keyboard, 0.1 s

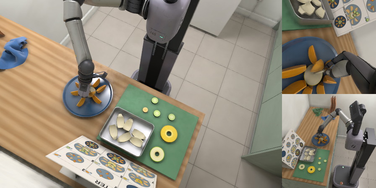R -191 951 438, -6 95 32, -22 30 -93, 0, tips 12 34 104, 14 43 105, 5 37 57, -8 34 51. Base. Camera 1016, 9 90 42, 100 -10 0

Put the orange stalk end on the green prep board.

> a3 r5 s4 thumb 0 -10 2 index -1 11 2 middle 0 0 2 ring 0 0 2
